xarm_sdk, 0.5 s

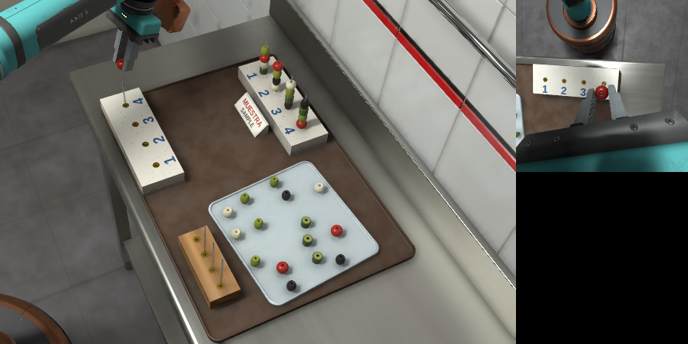R 634 94 163, -36 0 -93, 0 100 0, 22. Camera 109 -810 1132, 44 42 -79, 74 -67 5
arm.set_servo_cartesian([634.2, 94.1, 163.5, 179.8, -21.0, -179.8])
arm.set_gripper_position(170)

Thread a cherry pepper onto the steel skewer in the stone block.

arm.set_servo_cartesian([627.5, 93.5, 145.9, 179.8, -21.1, -179.8])
arm.set_gripper_position(158)
